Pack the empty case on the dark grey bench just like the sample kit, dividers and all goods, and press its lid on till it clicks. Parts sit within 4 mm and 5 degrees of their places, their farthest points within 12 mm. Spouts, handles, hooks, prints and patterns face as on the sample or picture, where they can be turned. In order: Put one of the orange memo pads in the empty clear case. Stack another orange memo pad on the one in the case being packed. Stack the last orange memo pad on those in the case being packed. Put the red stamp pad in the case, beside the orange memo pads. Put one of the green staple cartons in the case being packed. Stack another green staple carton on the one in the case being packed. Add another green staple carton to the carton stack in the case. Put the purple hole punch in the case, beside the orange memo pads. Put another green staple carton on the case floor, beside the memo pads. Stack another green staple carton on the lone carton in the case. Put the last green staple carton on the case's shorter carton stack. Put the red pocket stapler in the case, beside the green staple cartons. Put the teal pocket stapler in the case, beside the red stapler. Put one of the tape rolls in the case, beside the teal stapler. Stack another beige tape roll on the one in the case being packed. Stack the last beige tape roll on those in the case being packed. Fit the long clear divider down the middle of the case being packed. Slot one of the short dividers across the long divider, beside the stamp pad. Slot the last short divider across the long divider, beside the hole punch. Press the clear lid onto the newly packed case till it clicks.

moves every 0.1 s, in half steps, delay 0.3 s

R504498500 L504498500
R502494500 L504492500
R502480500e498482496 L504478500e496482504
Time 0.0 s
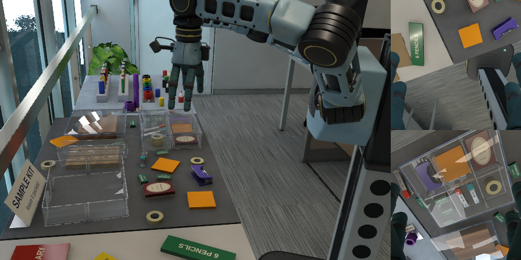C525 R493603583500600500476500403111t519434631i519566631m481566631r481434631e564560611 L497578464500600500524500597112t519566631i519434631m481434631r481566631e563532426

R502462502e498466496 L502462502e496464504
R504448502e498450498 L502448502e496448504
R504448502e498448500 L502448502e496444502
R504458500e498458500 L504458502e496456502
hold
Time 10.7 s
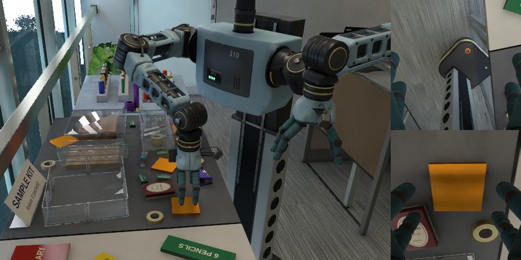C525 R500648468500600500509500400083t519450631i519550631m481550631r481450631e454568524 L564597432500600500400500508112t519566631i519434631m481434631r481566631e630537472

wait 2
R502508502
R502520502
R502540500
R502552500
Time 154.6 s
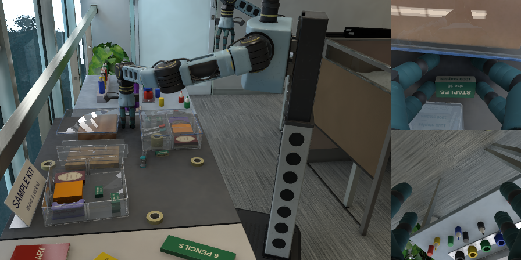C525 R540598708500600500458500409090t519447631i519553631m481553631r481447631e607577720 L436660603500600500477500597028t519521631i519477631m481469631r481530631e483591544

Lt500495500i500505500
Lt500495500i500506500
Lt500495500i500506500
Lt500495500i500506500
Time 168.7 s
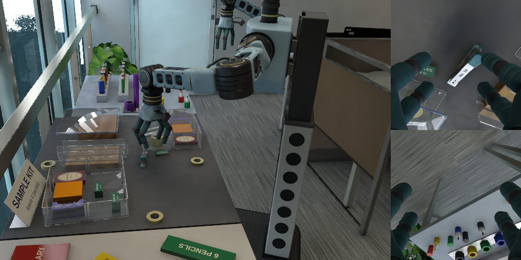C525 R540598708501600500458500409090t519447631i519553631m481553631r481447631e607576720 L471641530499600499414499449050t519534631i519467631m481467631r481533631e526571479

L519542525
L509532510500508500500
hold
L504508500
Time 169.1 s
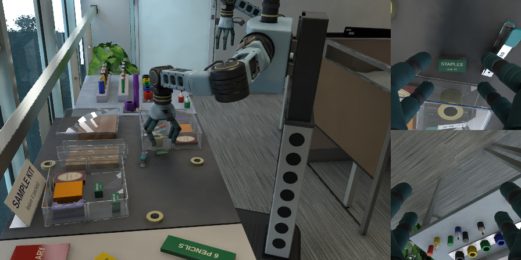C525 R540598708500600500458500409090t519447631i519553631m481553631r481447631e607577720 L477646538500600500405500468050t519534631i519467631m481467631r481533631e524573480

hold
hold
hold
hold
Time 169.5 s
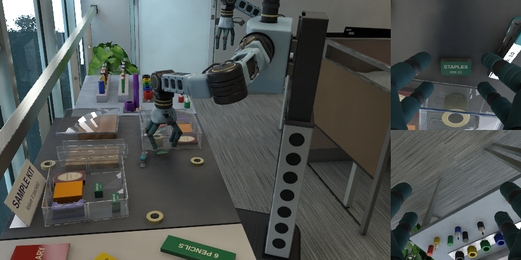C525 R540598708500600500458500409090t519447631i519553631m481553631r481447631e607577720 L477648539500600500405500469050t519534631i519467631m481467631r481533631e523574480

hold
L502500498
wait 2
L502512498t500502500i500498500m500498500r500502500
L502526498
L502546496i500498500
L500556496
L502554496
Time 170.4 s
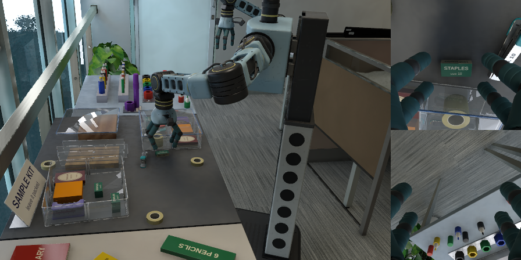C525 R540598708500600500458500409090t519447631i519553631m481553631r481447631e607577720 L477650538500600500405500469053t519535631i519466631m481466631r481534631e523575480

L502542500
L502524500
hold
hold
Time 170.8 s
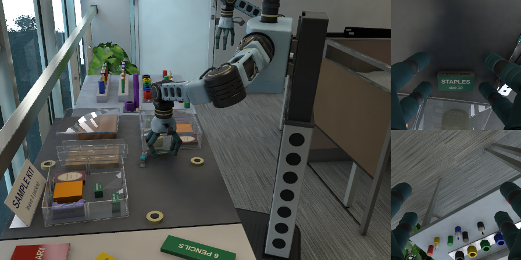C525 R539598708500600500458500409090t519447631i519553631m481553631r481447631e607577720 L477658538500600500405500469054t519535631i519465631m481465631r481535631e521577481

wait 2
Lt500495500i500505500m500505500r500495500
hold
Lt500495500i500505500r500495500
Lt500495500i500505500m500505500r500495500
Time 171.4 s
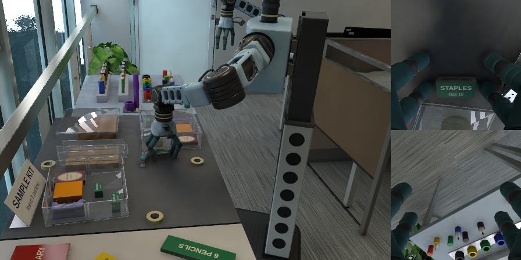C525 R540598708500600500458500409090t519447631i519553631m481553631r481447631e607577720 L477659538500600500405500469054t519535631i519465631m481465631r481535631e521578481

Lt500495500i500505500m500505500r500495500
Lt500495500i500505500m500500501r500499500
Lt500495500i500506500m500499500r500501500
Lt500495500i500506500
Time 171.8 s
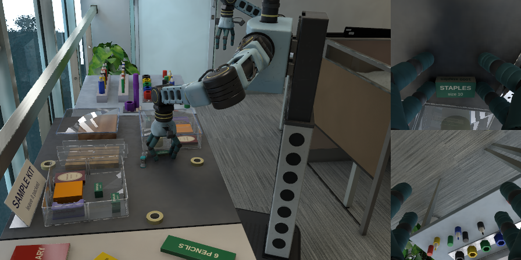C525 R540598708500600500458500409090t519447631i519553631m481553631r481447631e607577720 L477659538500600500405500469042t519529631i519471631m481470631r481530631e521578481

Lt500495500i500506500
Lt500495500i500506500r500499500
Lt500495500i500506500
Lt500495500i500506500
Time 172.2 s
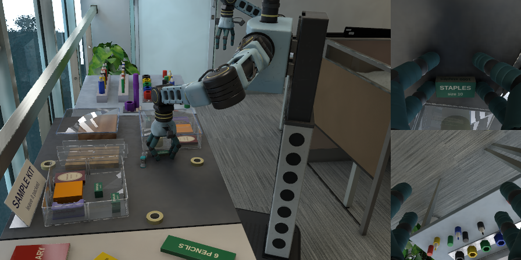C525 R540598708500600500458500409090t519447631i519553631m481553631r481447631e607577720 L477659538500600500405500469029t519523631i519477631m481469631r481531631e521578481

Lt500495500i500506500
Lt500495500i500506500
Lt500495500i500506500
Lt500495500i500506500
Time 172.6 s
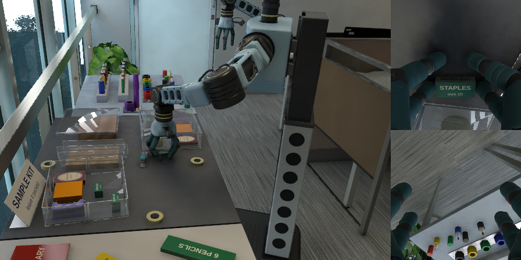C525 R540598708500600500458500409090t519447631i519553631m481553631r481447631e607577720 L477659538500600500405500469017t519516631i519484631m481469631r481530631e521578481

Lt500495500i500506500
Lt500495500i500506500
Lt500495500
Lt500499500i500503499m500503500r500497500
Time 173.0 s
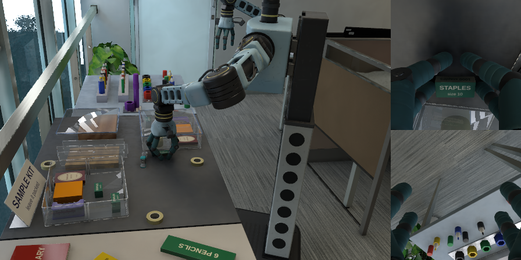C525 R540598708500600500458500409090t519447631i519553631m481553631r481447631e607577720 L477659538500600500405500469004t519510631i519490631m481469631r481530631e521578481

Lt500496497i500508495m500509498r500491498
Lt500498498i500505497m500506499r500494499
Lt500498499
hold
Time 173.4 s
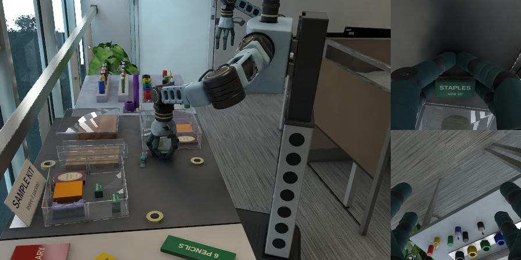C525 R540598708500600500458500409090t519447631i519553631m481553631r481447631e607577720 L477659538500600500405500469000t519507631i519494632m481469631r481529631e521578481

hold
Lt500498499
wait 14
Lt500499499i500503498
hold
hold
Li500503499
Lt500498500i500504499
hold
hold
Lt500498499
hold
hold
L502494498
L502482498
L502460498
L502434500
